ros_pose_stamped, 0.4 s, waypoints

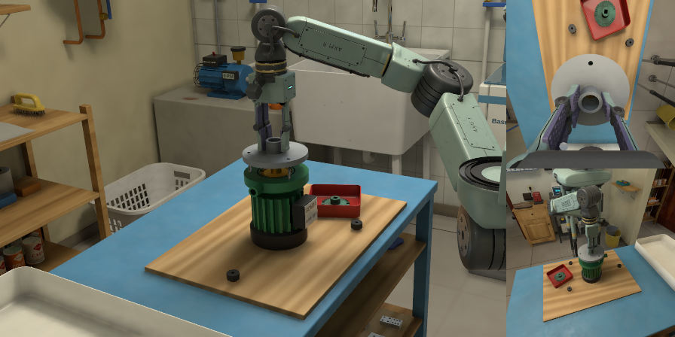R 695 -204 239, 0 0 -100, -99 11 0, 35. Base. Camera 170 943 676, 42 -83 -37, -90 -43 -6
pose: {position: {x: 0.6947, y: -0.2042, z: 0.2394}, orientation: {x: 0.666, y: -0.746, z: -0.002, w: 0.000}}
gripper: {position: 0.0354}
base: {forward: 0.0000, left: 0.0000, turn_left: 0.000}

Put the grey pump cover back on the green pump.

pose: {position: {x: 0.6948, y: -0.2042, z: 0.2376}, orientation: {x: 0.666, y: -0.746, z: -0.002, w: 0.000}}
gripper: {position: 0.0004}
base: {forward: -0.0001, left: -0.0002, turn_left: 0.000}
